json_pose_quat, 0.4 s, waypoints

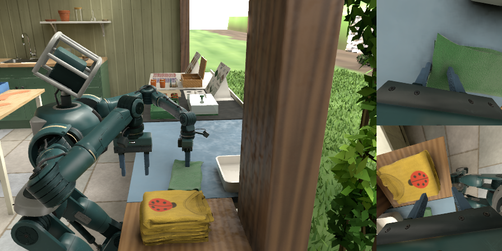R 305 -305 1003, 0 0 -100, -100 0 0, 60. L 502 124 816, -2 -9 -100, -13 -99 9, 41. Base. Camera 403 -1181 1454, 7 94 -33, 100 -8 -1
{"right": {"position": [0.305, -0.305, 1.003], "rotation": [0.002, -0.708, 0.706, 0.001], "gripper": 0.060}, "left": {"position": [0.502, 0.124, 0.816], "rotation": [0.044, 0.997, -0.067, -0.005], "gripper": 0.041}, "base": [0.000, 0.000, 0.000]}

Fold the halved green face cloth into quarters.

{"left": {"position": [0.501, 0.119, 0.814], "rotation": [0.057, 0.996, -0.067, -0.004], "gripper": 0.033}}
